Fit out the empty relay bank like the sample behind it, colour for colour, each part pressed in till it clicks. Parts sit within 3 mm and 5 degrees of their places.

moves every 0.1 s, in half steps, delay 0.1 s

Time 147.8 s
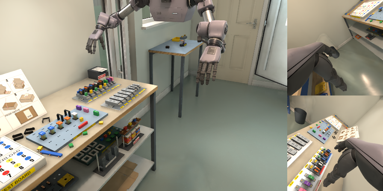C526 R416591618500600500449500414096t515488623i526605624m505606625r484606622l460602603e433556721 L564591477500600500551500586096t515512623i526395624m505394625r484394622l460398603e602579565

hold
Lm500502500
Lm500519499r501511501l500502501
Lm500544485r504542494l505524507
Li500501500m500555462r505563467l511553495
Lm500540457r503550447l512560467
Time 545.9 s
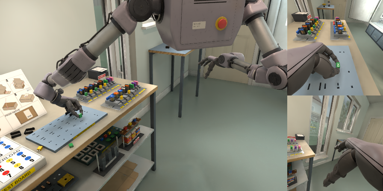C526 R586612560451581533492458591096t515488623i526605624m505606625r484606622l460602603e631578444 L405652503554580474471488405004t513467623i522441625m505455563r488457556l472460551e427570457

L500514497t505488497i499512496
Lt504493499i499507498l500500499
Lt504495499i500505498
hold
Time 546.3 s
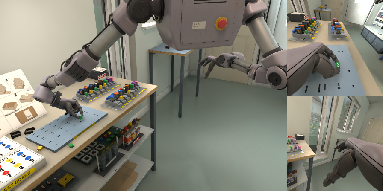C526 R586612560451581533492458591096t515488623i526605624m505606625r484606622l460602603e631578444 L405654503555579473469489406005t515468624i522440625m505455563r488457556l472460551e428571461

Ll500500501
Lt501494498
hold
hold
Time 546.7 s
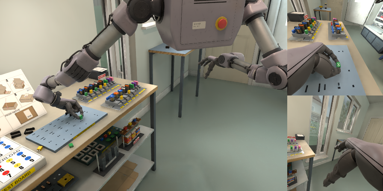C526 R586612560451581533492459591096t515488623i526605624m505606625r484606622l460602603e631578444 L405654502555579473469489406006t516468624i522440625m505455563r488457556l472460551e428571461

L498504501503504500500
L500508503504506499500
L501508504504506499500
L501506502503504500500
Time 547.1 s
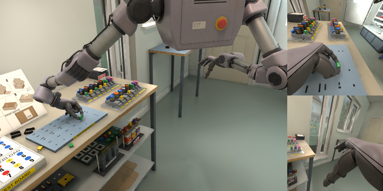C526 R586612560451581533492458591096t515488623i526605624m505606625r484606622l460602603e631578444 L405655503554579473467491406006t515468624i522440625m505455563r488457556l472460551e428572466

L499506498
L500508500
L498508501t500494499m500500501r500500501
L500508500
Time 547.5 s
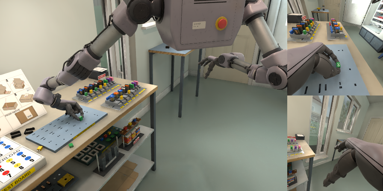C526 R586612560451581533492459591096t515488623i526605624m505606625r484606622l460602603e631578444 L405656503554580473465492407006t515468624i522440625m505455563r488457556l472460551e428572468

hold
L500502500
hold
hold
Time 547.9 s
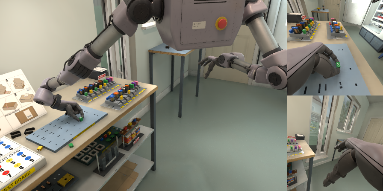C526 R586612560451581533492459591096t515488623i526605624m505606625r484606622l460602603e631578444 L405657503554580473465492407005t514468624i522440625m505455564r488457557l472460551e428572471

Lt501495499i500504499
Lt500498500i500501500
Lt500501500i500499500
hold
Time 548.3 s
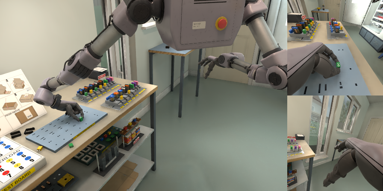C526 R586612560451581533492459591096t515488623i526605624m505606625r484606622l460602603e631578444 L405657503554580473465491407006t514468624i522439625m505455564r488457557l472460551e428572471

Lt500501500
Lt500501500i500499500
Lt500503500i500497500
Lt500507500i500493500m500501503r500501503l500501502
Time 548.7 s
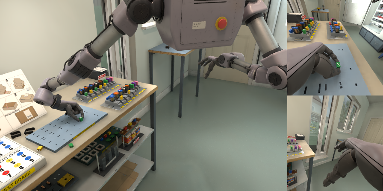C526 R586612560451581533492459591096t515488623i526605624m505606625r484606622l460602603e631578444 L405657503554580473465491407008t514470624i522438625m505455564r488457557l472460551e428572471

Lm500501506r500501505l501502505
Lt501504500m500500506r500501505l501502506
Lm500500506r500501505
Lm500500504r500501504l500500503
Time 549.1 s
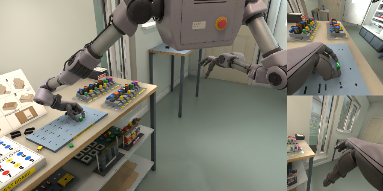C526 R586612560451581533492459591096t515488623i526605624m505606625r484606622l460602603e631578444 L405657503554580473465491407017t515476624i522431625m505456570r488459562l473462557e428572471

Lm500501503r500501503l500500502
Lm500500502
L500496500
L498486501
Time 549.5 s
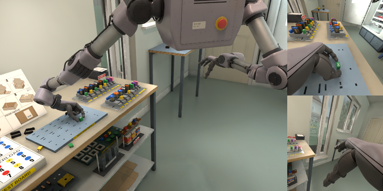C526 R586612560451581533492458591096t515488623i526605624m505606625r484606622l460602603e631578444 L405657503554580473465492407018t515476624i522431625m505456574r489460566l473462559e428572470

L497474500503500503500
L486470496513502510500
L476468494524506516500
L468470506533510524500
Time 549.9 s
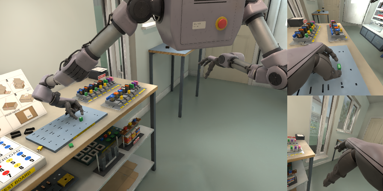C526 R586612560451581533492459591096t515488623i526605624m505606625r484606622l460602603e631578444 L402651503548585479464497407018t515476624i522431625m505456574r489460566l473462559e426569456

L467470517540514532500
L474470525544516536500
L480466530545518538500
L494466536544518536500
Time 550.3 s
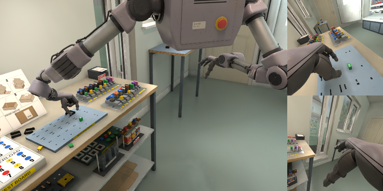C526 R586612560451581533492459591096t515488623i526605624m505606625r484606622l460602603e631578444 L396646507527596499454512412018t515476624i522431625m505456574r489460566l473462559e423563447

L505466540542518535500
L523468543542518538500
L536472543541518539500
L552480540538518542500
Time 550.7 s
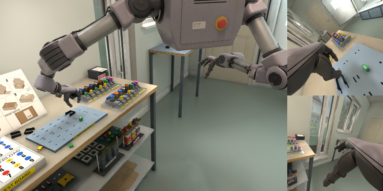C526 R586612560451581533492459591096t515488623i526605624m505606625r484606622l460602603e631578444 L398638518499596530436522427018t515476624i522431625m505456574r489460566l473462559e418549436

L558488535534516544500
L543504527528508539500
L522514520523504530500
L507514512514502517500
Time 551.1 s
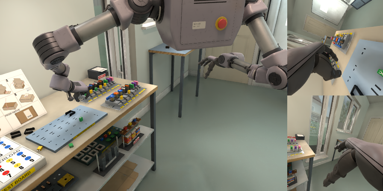C526 R586612560451581533492459591096t515488623i526605624m505606625r484606622l460602603e631578444 L406637525478585548426517435018t515476624i522431625m505456574r489460566l473462559e417544433

L501506504505500506500
L498500501
hold
L500500500 B501500501
B505497508
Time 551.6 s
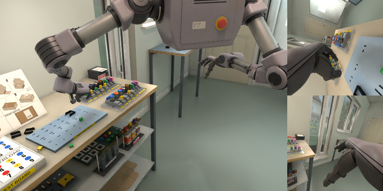C526 R586612560451581533492459591096t515488623i526605624m505606625r484606622l460602603e631578444 L406638526474582551424516436018t515476624i522431625m505456574r489460566l473462559e419547431

B512490520
B521483536
B529477550
B536472561
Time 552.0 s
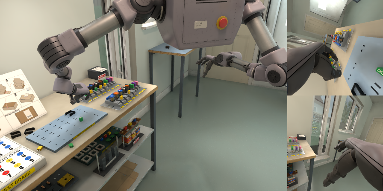C526 R582612569449581529486459590096t515488623i526605624m505606625r484606622l460602603e636578460 L405639522470582549429516431018t515476624i522431625m505456574r489460566l473462559e427547429

B541468569
B544467573
B545466575
B544467573
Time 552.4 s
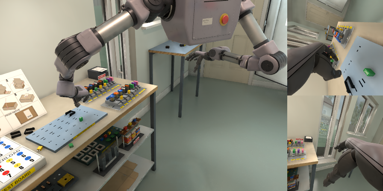C526 R571612591445581520470459586096t515488623i526605624m505606625r484606622l460602603e643578490 L405639514462582543442516420018t515476624i522431625m505456574r489460566l473462559e440547426

B541469569
B536473560
B529478549
B521484536
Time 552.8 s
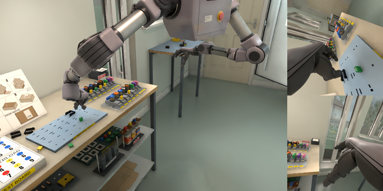C526 R551612616442581507452459578096t515488623i526605624m505606625r484606622l460602603e643578535 L406639504454582534461516409018t515476624i522431625m505456574r489460566l473462559e461547426

B512490522
hold
hold
hold
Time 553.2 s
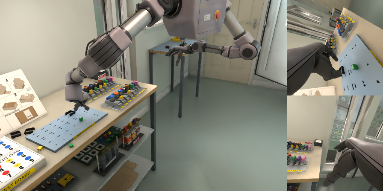C526 R545612621441581504448459575096t515488623i526605624m505606625r484606622l460602603e642578542 L407639502452582531466516407018t515476624i522431625m505456574r489460566l473462559e465547426

hold
hold
hold
L503522503500498500500
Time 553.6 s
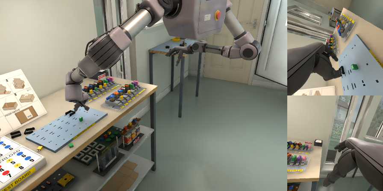C526 R545612620441581504448459575096t515488623i526605624m505606625r484606622l460602603e642578542 L407639501452582531466516407018t515476624i522431625m505456574r489460566l473462559e464547426

L502546506
L506566508
L501568504500498500500
L501556502
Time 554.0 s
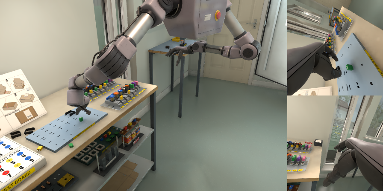C526 R545612621441581504448458575096t515488623i526605624m505606625r484606622l460602603e642578542 L407648502452582531467516407018t515476624i522431625m505456574r489460566l473462559e473563431

L501538502
L500520497
L499508498
hold
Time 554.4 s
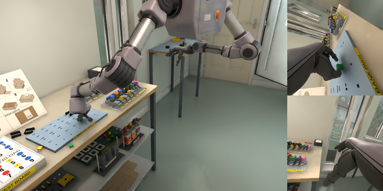C526 R545612621441581504448458575096t515488623i526605624m505606625r484606622l460602603e642578542 L407656503452582531468516407018t515476624i522431625m505456574r489460566l473462559e475568434

hold
L500500500
hold
Lm500505501
Lm500501505
Lm500501506
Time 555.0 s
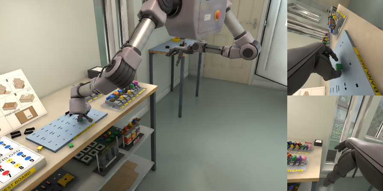C526 R545612621441581504448459575096t515488623i526605624m505606625r484606622l460602603e642578542 L407656503452582531468516407016t515476624i522431625m505459575r489460566l473462559e475568434

Lm500500506
Lm500501505
Lm500501505
Lm500501505
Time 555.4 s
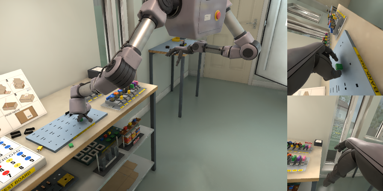C526 R545612621441581504448459575096t515488623i526605624m505606625r484606622l460602603e642578542 L407656503452582531468516407016t515476624i522431625m505460586r489460566l473462559e475568434

Lm500501505
Lm500501505
Lm500501505
Lm500501505
Lm500500505
Lm500500505
Lt501494500i499508500m500500505
Li499509499m500500505
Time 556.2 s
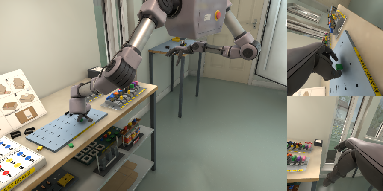C526 R545612621441581504448459575096t515488623i526605624m505606625r484606622l460602603e642578542 L407656503452582531468516407015t515476624i522432625m505461597r489460566l473462559e475568434

Lt501495500i499510499m500500505
Lt500497500i499511497m500499505
Lt500496500i499511497m500499505
Lt501495500i499511497m500499505
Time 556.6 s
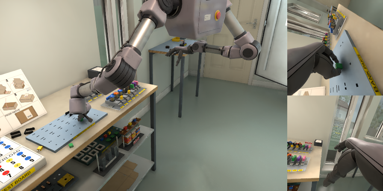C526 R545612620441581504448459575096t515488623i526605624m505606625r484606622l460602603e642578542 L407656503452582531468516407005t516472625i521442624m505461603r489460566l473462559e475568434

Lt502491499i499511496m500499505
Lt502488498i499512496m500498505
Lt503485496i499514494m500498505
L500502500t504482494i499515493m500498505
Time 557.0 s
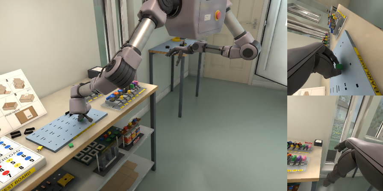C526 R545612621441581504448459575096t515488623i526605624m505606625r484606622l460602603e642578542 L407656503452582531468516407006t515473626i521446624m505459609r489460566l473462559e475568434

Lt504480492
hold
hold
L500484500
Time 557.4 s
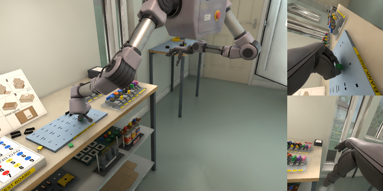C526 R545612621441581504448459575096t515488623i526605624m505606625r484606622l460602603e642578542 L407656503452582531468516407006t515472624i521445624m505457614r489460566l473462559e475568434

L505468503
L528454518500506497500
L558448538500510494500
L586452559502512493500
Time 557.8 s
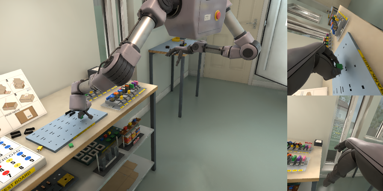C526 R545612620441581504448459575096t515488623i526605624m505606625r484606622l460602603e642578542 L411649505454583532465516408005t515471624i521445624m505457614r489460566l473462559e474560428

L600466570502514493500
L604476577500512494500
L601482583502510496500
L597486591
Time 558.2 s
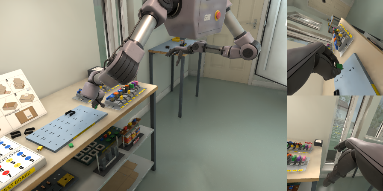C526 R545612620441581504448459575096t515488623i526605624m505606625r484606622l460602603e642578542 L432642520460584536458518411005t515471624i521445624m505457614r489460566l473462559e485567427

L591492596501500502500
L577504595499488508500
L562514589499480511500
L540526563499480508500
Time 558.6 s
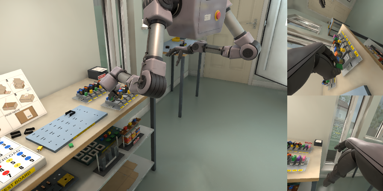C526 R545612620441581504448458575096t515488623i526605624m505606625r484606622l460602603e642578542 L449641539456583535461518409005t515471624i521445624m505457614r489460566l473462559e517589448

L519532531498486504500
L502526506
L500514500498498501500
hold
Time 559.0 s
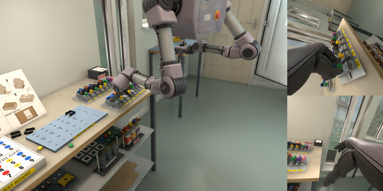C526 R545612620441581504448458575096t515488623i526605624m505606625r484606622l460602603e642578542 L453646545451582530468516406005t515471624i521445624m505457614r489460566l473462559e527593458

hold
hold
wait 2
L500504503501498502500
L501506504503496503500
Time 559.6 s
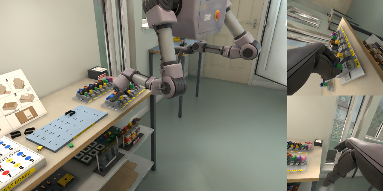C526 R545612620441581504448459575096t515488623i526605624m505606625r484606622l460602603e642578542 L453647545451582530469515406005t515471624i521445624m505457614r489460566l473462559e527593458

L504508505
L503506503501498502500
L500504503501498502500
L500502503
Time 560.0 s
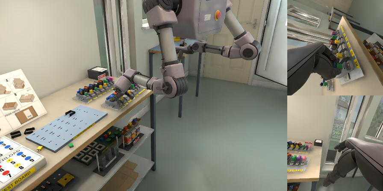C526 R545612620441581504448459575096t515488623i526605624m505606625r484606622l460602603e642578542 L453648546449581530470516406005t515471624i521445624m505457614r489460566l473462559e529593460

L501504502
L502506499
hold
hold
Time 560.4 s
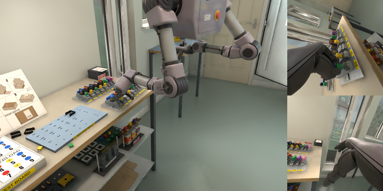C526 R545612621441581504448459575096t515488623i526605624m505606625r484606622l460602603e642578542 L453649546449580530471516406005t515471624i521445624m505457614r489460566l473462559e529593460

hold
L502504499
hold
hold
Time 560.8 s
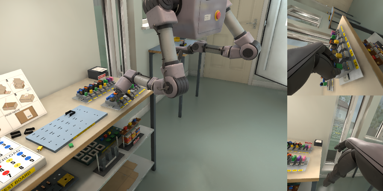C526 R545612621441581504448458575096t515488623i526605624m505606625r484606622l460602603e642578542 L453649546448580530471516406005t515471624i521445624m505457614r489460566l473462559e529593460

L503502500t501497502i499513494
Lt502492500i499515493m500500499
Lt502488500i499515493
Lt503487499i499514492
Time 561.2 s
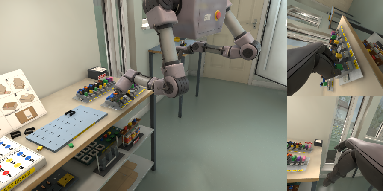C526 R545612620441581504448459575096t515488623i526605624m505606625r484606622l460602603e642578542 L454649546449580530471516406008t514476626i521448623m505457614r489460566l473462559e530593460

Lt503484498i499514492m500500501
Lt504482497
hold
hold
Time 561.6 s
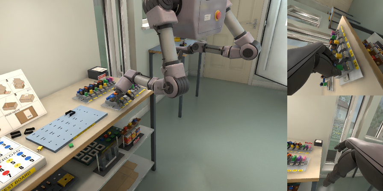C526 R545612620441581504448459575096t515488623i526605624m505606625r484606622l460602603e642578542 L453649546448580530471516406007t514476627i521449622m505457614r489460566l473462559e530593460

L503504503494500502500
L501506504491500505500
L504508505
L503510500497500500500
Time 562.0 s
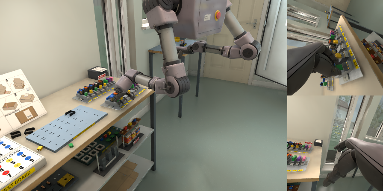C526 R545612620441581504448458575096t515488623i526605624m505606625r484606622l460602603e642578542 L454649546447580527470513405007t514475627i521449622m505457614r489460566l473462559e531594462

L504514499
L504520499t503493497i500505499
L505524496t503492495i499508498m500499500
L505526496499500498500t503493495i499509497
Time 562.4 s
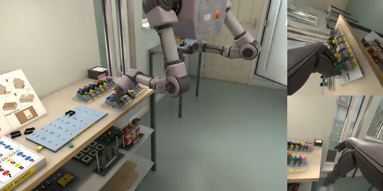C526 R545612621441581504448458575096t515488623i526605624m505606625r484606622l460602603e642578542 L454650547446580526471512405007t514475626i521448623m505459612r489460566l473462559e532594463

L506526495t504488493i499512495m500496504
L508528494t504483494i499514493m500494506
L508528491i499514492m500493507
hold
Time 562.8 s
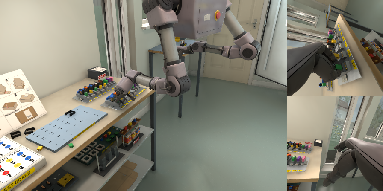C526 R545612621441581504448458575096t515488623i526605624m505606625r484606622l460602603e642578542 L454651547446580527471512405007t514476622i521449623m505459610r489460566l473462559e532594464

hold
L508522491
L508520491t503487497i500503499m500499502
L506514492t501496499i500501499m500500501
L503506495t500501500i500501500m500501500
L503502497i500501500m500501500
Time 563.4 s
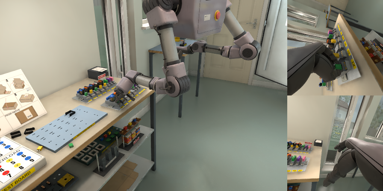C526 R545612621441581504448458575096t515488623i526605624m505606625r484606622l460602603e642578542 L453651547446580527471512405007t514475623i521447623m505458610r489460566l473462559e532594464

L502498499t500501500i500501500
Lt500501500i500500499
L499496498t501502500i501493500m500503488
L499484498t500503501i501486501m500503478
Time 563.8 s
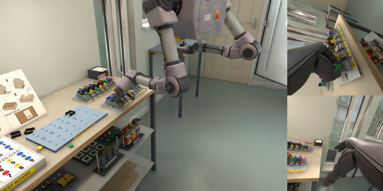C526 R545612621441581504448458575096t515488623i526605624m505606625r484606622l460602603e642578542 L454651547447581526471511405010t514477623i521445623m505459610r489460566l473462559e532594464

L497472500500498500500t500501502i501486502m500499473
L483462496500488503500t501499501i501492501m500496480
L465458490500476506500t500497501i500498501m500497491
L441464482496460508500t500497500m500498495
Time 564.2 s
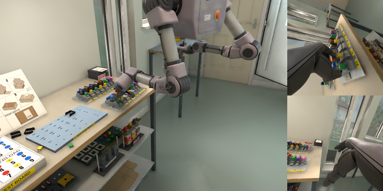C526 R545612621441581504448459575096t515488623i526605624m505606625r484606622l460602603e642578542 L451645546444580523476511404018t515478624i522431625m505459579r489460566l473462559e533594464

L421474477495448512500m500498496
L418484477495446512500
L421490477495446512500m500499498
L428496479495452512500
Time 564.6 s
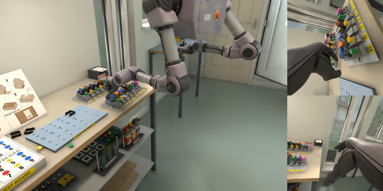C526 R545612621441581504448458575096t515488623i526605624m505606625r484606622l460602603e642578542 L435640540435576499510507401017t515476624i522432626m505457575r489460566l473462559e532596472

L431498483495454512500
L433500483495456512500
L433502483496456511500
L425504479495452512500
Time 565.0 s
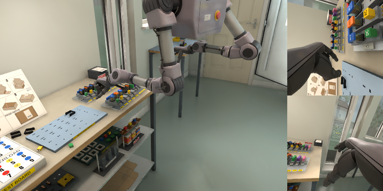C526 R545612621441581504448458575096t515488623i526605624m505606625r484606622l460602603e642578542 L421639535434571475541506409017t515476624i522432626m505457574r489460566l473462559e524599478

L415506477495448512500
L409512475496444514500
L406516475494440515500
L406524475493440514500
